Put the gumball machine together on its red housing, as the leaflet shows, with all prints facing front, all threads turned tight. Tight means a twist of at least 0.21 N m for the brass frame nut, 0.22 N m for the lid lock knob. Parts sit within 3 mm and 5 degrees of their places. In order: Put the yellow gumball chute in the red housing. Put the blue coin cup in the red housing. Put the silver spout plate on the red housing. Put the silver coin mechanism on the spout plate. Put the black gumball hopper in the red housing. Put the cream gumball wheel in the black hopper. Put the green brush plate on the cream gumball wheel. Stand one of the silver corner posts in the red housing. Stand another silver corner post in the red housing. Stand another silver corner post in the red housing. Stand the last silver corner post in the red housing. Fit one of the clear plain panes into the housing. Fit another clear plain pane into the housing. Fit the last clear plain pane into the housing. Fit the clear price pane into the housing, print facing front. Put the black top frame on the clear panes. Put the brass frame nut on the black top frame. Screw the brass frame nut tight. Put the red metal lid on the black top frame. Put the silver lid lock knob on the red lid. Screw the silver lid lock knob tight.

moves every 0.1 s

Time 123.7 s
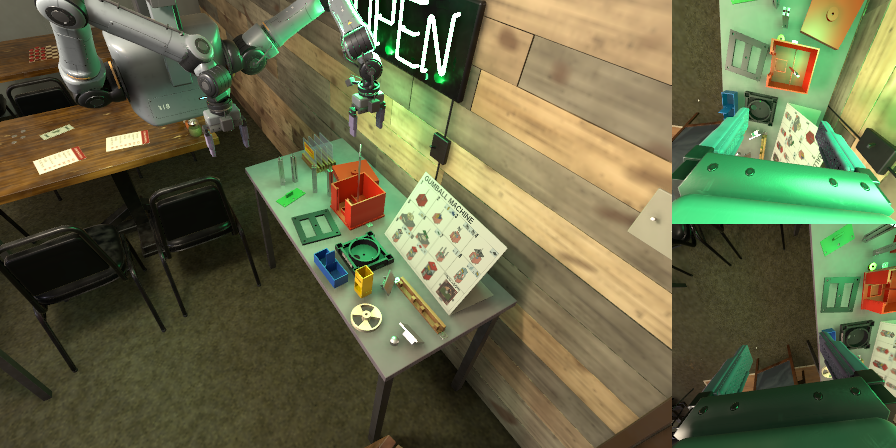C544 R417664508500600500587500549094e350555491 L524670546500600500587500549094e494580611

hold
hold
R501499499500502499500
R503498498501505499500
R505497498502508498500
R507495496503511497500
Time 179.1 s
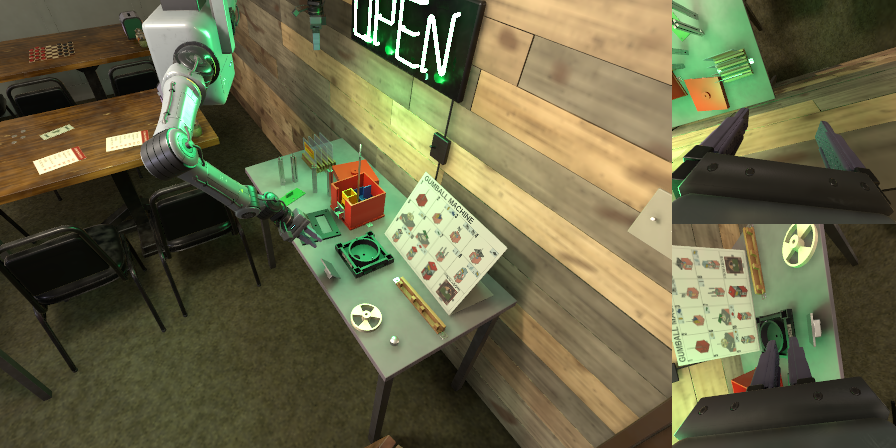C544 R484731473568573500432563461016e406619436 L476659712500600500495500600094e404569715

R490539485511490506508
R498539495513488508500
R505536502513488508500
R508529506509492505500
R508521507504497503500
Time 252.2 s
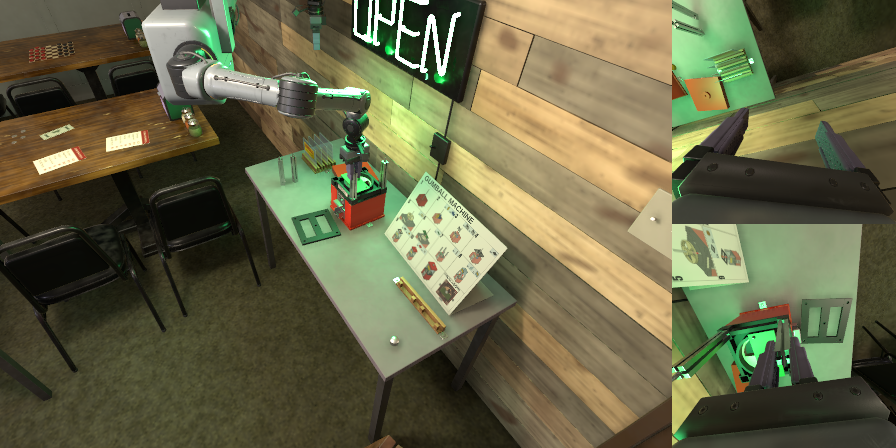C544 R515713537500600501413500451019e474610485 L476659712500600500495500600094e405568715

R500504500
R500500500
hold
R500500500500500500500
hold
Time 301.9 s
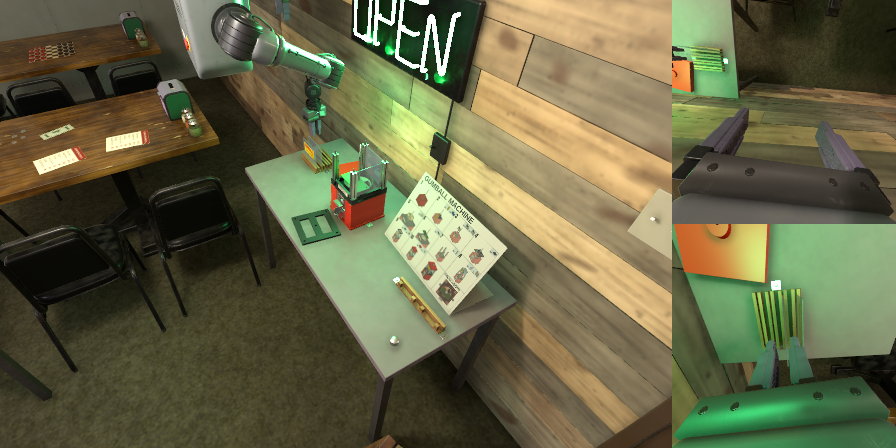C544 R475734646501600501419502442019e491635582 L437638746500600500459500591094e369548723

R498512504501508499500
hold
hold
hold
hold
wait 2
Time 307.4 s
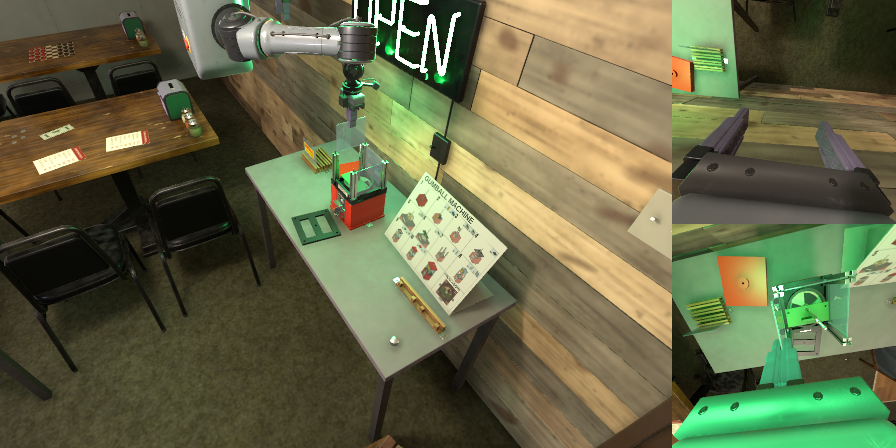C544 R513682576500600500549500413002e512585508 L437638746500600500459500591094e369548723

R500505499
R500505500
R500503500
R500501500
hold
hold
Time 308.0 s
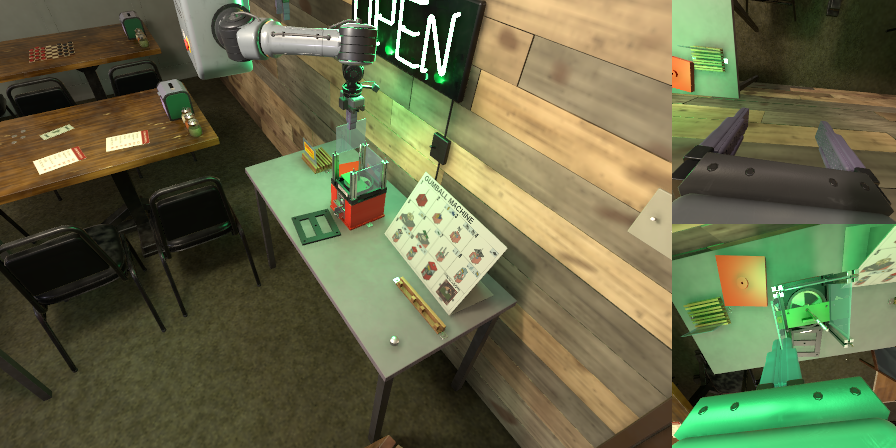C544 R513684576500600500549500413002e512586509 L437638746500600500459500591094e369548723

R500508500
R500518500
R500529500
R500537500
R500540500e503518510
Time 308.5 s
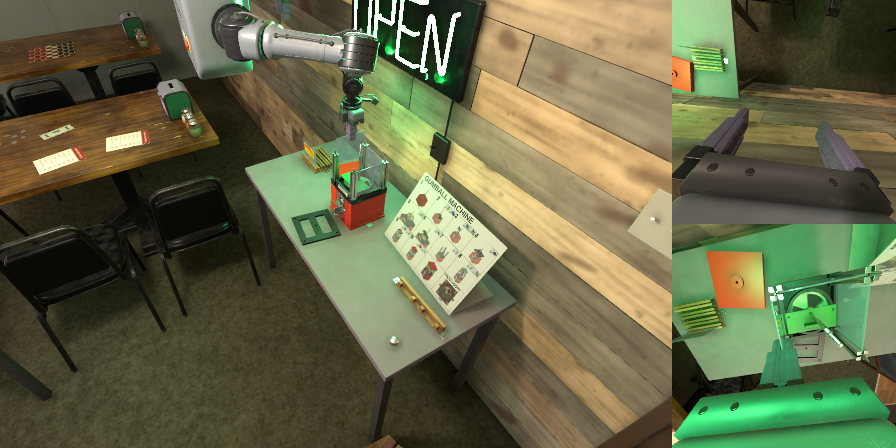C544 R513696576500600500549500413002e513592511 L437638746500600500459500591094e369548723

R500539500
R500531500
R500523500
R500516500
R500510500
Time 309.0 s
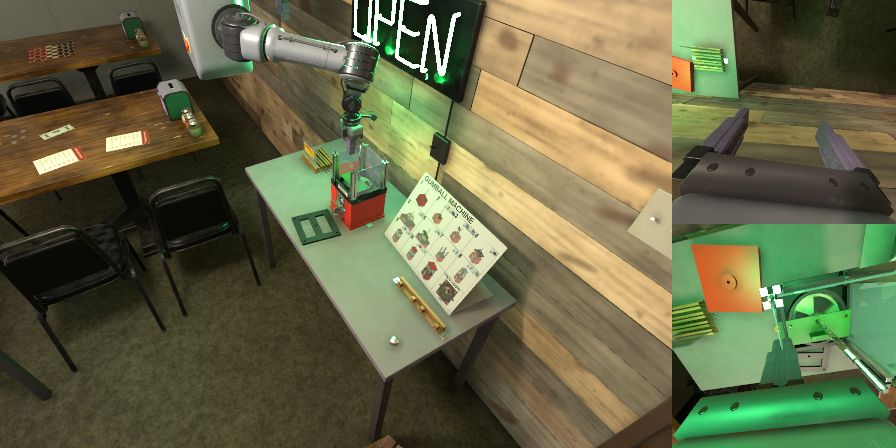C544 R513712576500600500549500413002e514600515 L437638746500600500459500591094e369548722

R500505500
hold
hold
R500501500500500500514
R500500500
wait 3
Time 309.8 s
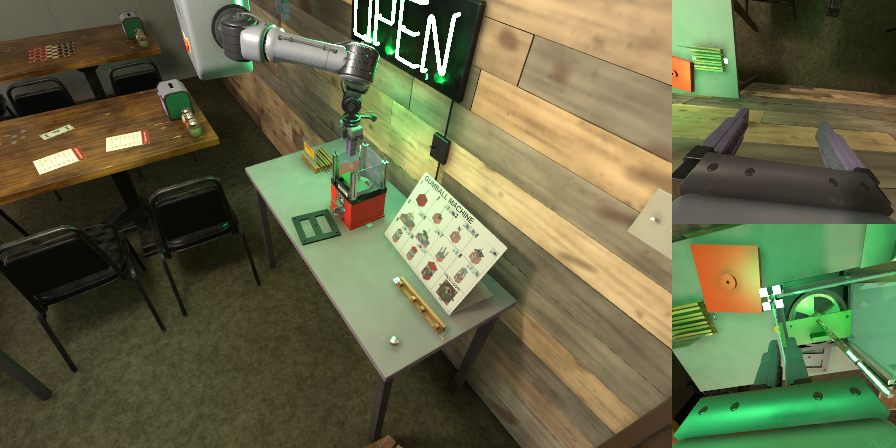C544 R513713576500600500549500413016e514601515 L437638746500600500459500591094e369549722

hold
hold
hold
R500488500
R500477500
R499474500
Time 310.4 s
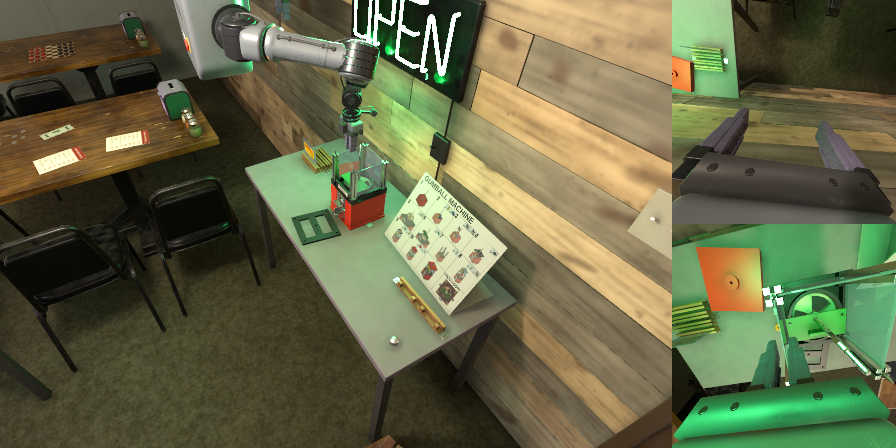C544 R513708576501600500549500413016e514598514 L437638746500600500459500591094e369548722

R494477501500497500500
R481481504500489500500
R468487508499480500500e504491511
R459494516499471500500e507495526
R458500524499466500503e509501537
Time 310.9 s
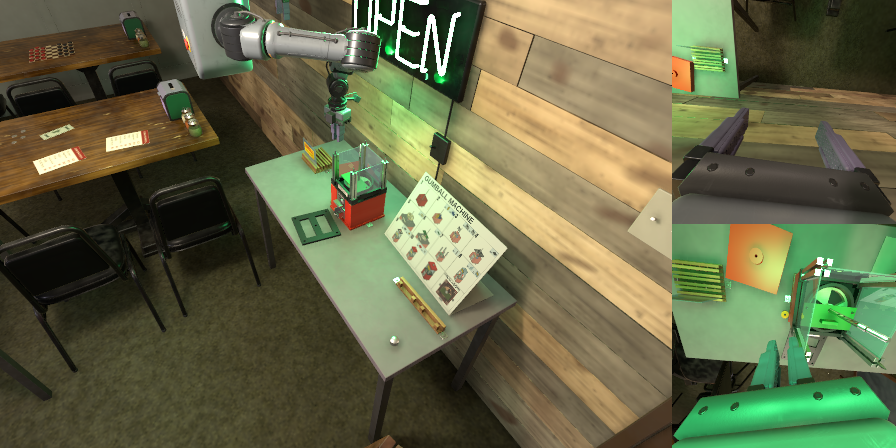C544 R498699581501600500577499436016e515593518 L437638746500600500459500591094e369548723

R466509533499463500500e508508549
R477517541500461500500e504512556
R485524544500459500500e501513555
R490525544500459500504e496513554
R487526545500465500500e492515553
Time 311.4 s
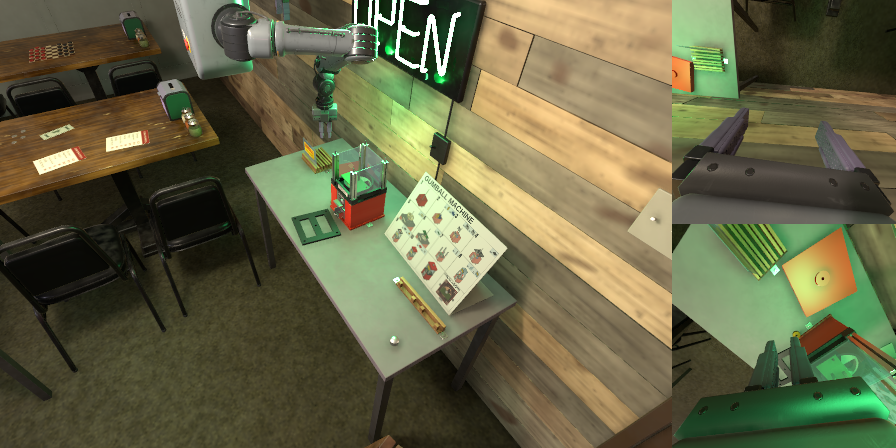C544 R488709601502600500600498499020e517600547 L437638746500600500459500591094e369548723

R482526547501473499500
R478527546501480499500
R476527545500485500500
R476527545500487500500
R476527544501489500500
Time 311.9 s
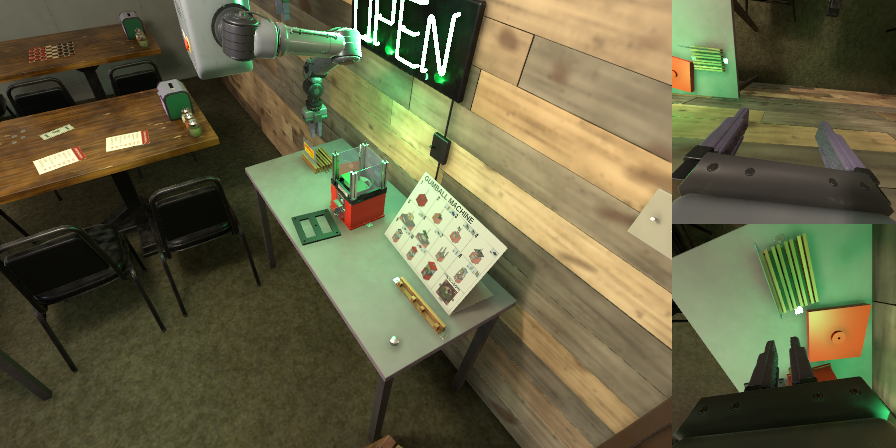C544 R476724627502600500593498537020e506611576 L437638746500600500459500591094e369548723

R477528541501491500500
R480527537501492499500e468529530 L500500500
R485523527501495499500e475530515
R492518515500497500500e483525505
R498510506e492514500
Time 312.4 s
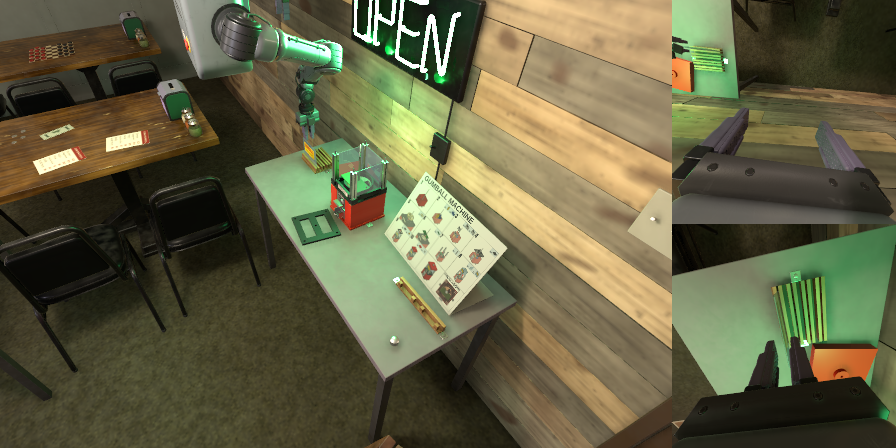C544 R467738644502600501587498549020e492626589 L437638746500600500459500591094e369548723

Re498504499
hold
hold
hold
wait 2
R500512500
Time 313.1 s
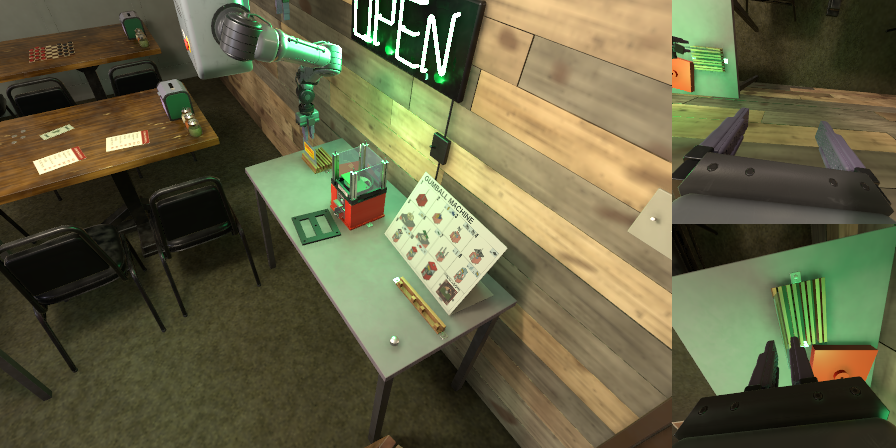C544 R467738645502600501587498549020e491627589 L437638746500600500459500591094e369548723

R500524501500500501500e489517500
R499528501e486523498
R500525500e486519499
R501515500500500500500e492510500
hold
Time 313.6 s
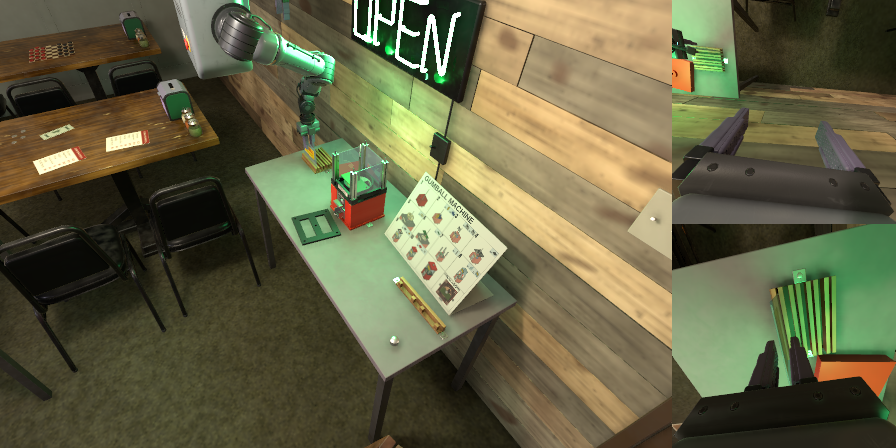C544 R467751645501600501587499549020e485635589 L437638746500600500459500591094e369548723

hold
R500499500500500500480
R500500500
hold
hold
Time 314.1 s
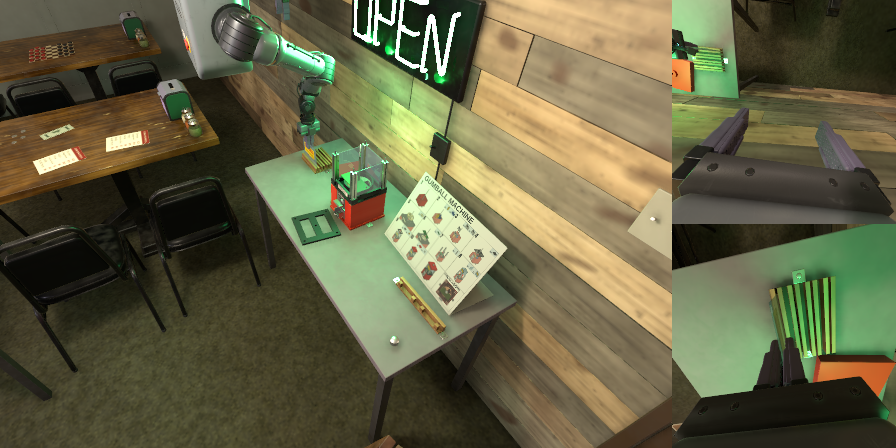C544 R467750645501600501587499549002e485635589 L437638746500600500459500591094e369548723

hold
hold
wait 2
R500489500
R500477499
R503472496
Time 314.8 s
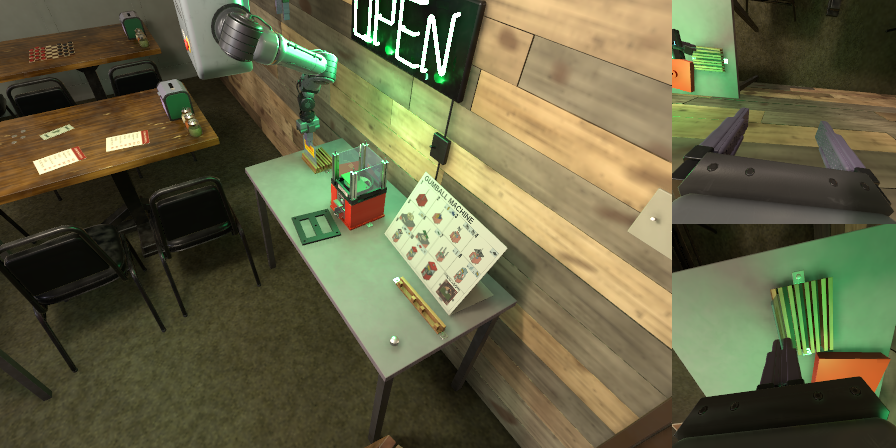C544 R467747645501600501587499549002e488633588 L437638746500600500459500591094e369548723

R505472491
R510467481
R516460473
R520457467
R520457465
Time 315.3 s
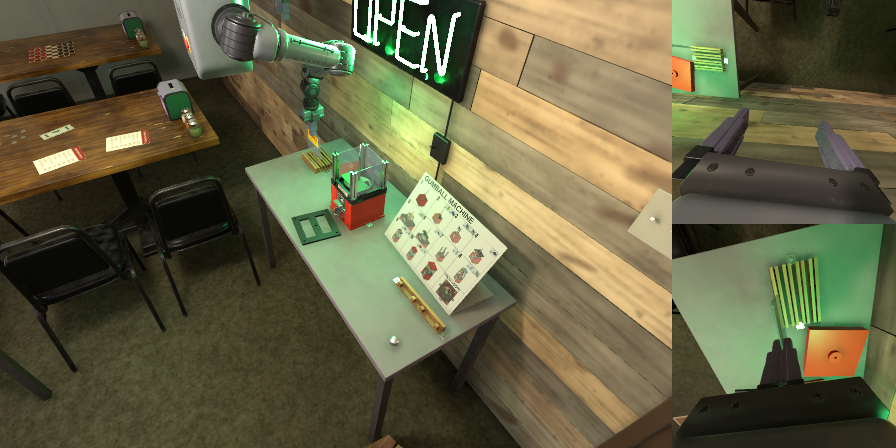C544 R474725633501600501587498549002e503621576 L437638746500600500459500591094e369548723

R520457464
R521457463
R521458462
R521458461e517463458
R520458461499500501500e513455460
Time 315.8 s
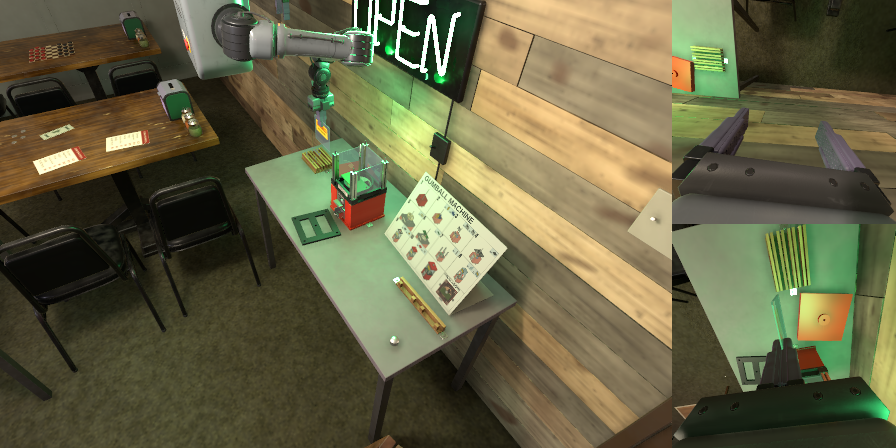C544 R485702613501600501587498549002e516603553 L437638746500600500459500591094e369548723

R520458461
R519458460e504462453 Le499500500
R517459460e498459454
R517463456e493465448
R518470451e488478440
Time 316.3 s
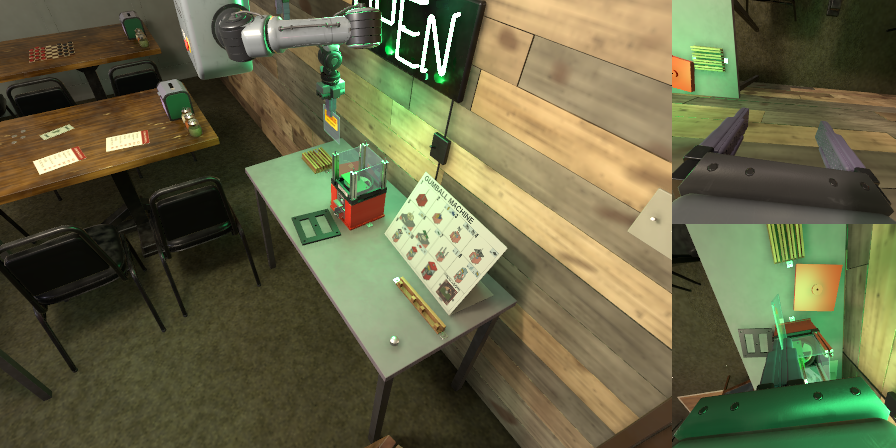C544 R495679590501600501587499549002e516581526 L437638746500600500459500591094e369548723

R518480446e483489434
R518489444e477498435
R517496445e473505439
R516501447e470509445
R513507458
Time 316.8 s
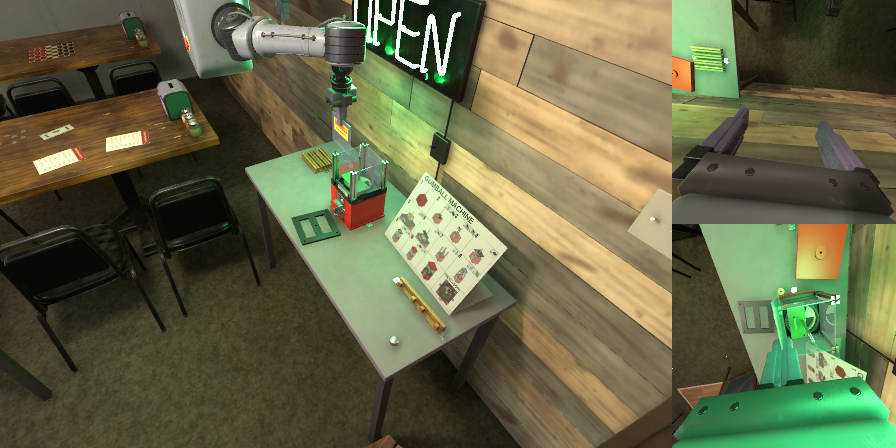C544 R503673563500600501587499549002e502581491 L437638746500600500459500591094e369548723

R509512470
R505516485
R502517496
R500511500
R500504501500501500500
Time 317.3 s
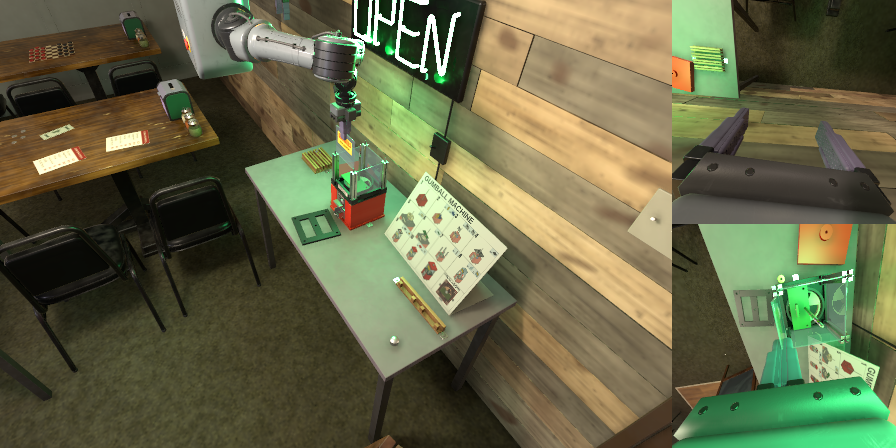C544 R507681552500600500587499549002e498585484 L437638746500600500459500591094e369548723

hold
hold
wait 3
R500501500
R500503500500499501500
R499504500
